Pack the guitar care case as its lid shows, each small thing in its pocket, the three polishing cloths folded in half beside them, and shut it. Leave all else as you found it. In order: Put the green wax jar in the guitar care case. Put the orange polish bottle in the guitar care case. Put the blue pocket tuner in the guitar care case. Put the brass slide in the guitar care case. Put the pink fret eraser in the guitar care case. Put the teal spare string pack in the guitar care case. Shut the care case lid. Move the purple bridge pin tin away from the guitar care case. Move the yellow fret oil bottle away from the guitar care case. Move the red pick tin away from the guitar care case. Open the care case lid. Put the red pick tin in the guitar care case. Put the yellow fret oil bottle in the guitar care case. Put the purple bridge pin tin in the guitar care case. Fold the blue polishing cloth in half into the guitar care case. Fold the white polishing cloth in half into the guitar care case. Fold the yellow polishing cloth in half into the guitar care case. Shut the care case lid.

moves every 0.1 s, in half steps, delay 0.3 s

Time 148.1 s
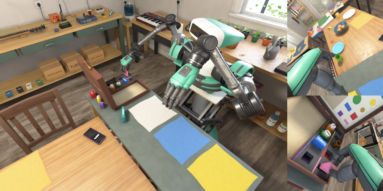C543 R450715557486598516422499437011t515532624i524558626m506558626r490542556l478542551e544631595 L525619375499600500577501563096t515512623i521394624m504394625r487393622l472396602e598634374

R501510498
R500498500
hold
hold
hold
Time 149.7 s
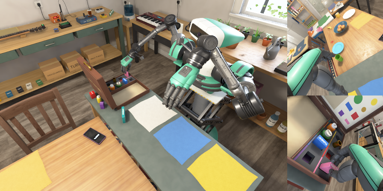C543 R451716557486598516422499437011t515531624i524558625m506558626r490542556l478542551e544631595 L525619375499600500577501563096t515512623i521394624m504394625r487393622l472396602e598634374

R500510500
R500510500
R500512500
R500512500
R500510500
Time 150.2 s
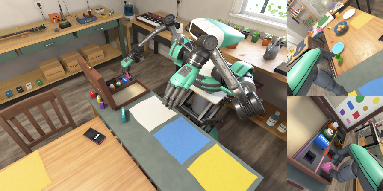C543 R451718557486598516422499437011t515531624i524558625m506558626r490542556l478542551e543631595 L525619375499600500577501563096t515512623i521394624m504394625r487393622l472396602e598634374

R502510501
R503510500
R501508498
R500506500
R500500500
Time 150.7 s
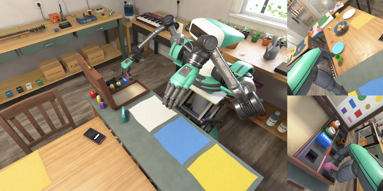C543 R451722558486598516422499437011t515531624i524558625m506558626r490542556l478542551e542631595 L525619375499600500577501563096t515512623i521394624m504394625r487393622l472396602e598634374

R500500500500500500500
hold
hold
hold
R500500500
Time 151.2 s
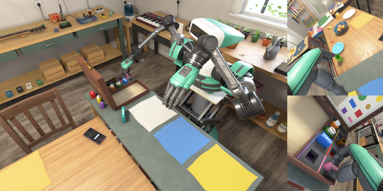C543 R451722557486598516422499437011t515531624i524558625m506558626r490542556l478542551e541631594 L525619375499600500577501563096t515512623i521394624m504394625r487393622l472396602e598634374

Rm500495498r500501500
Rt501506498i499498499m500498499
Rt500499500i500501500m499500500r500499500
Rm500501500r500499500
Rt500498500i500502500m500502500
Rt500498500i500502500m500502500
Rt500497500i500503500m500503500
Rt500496500i500507500m500507500r500498502l500499501
Rt500498500i500506500r500499506l501498505
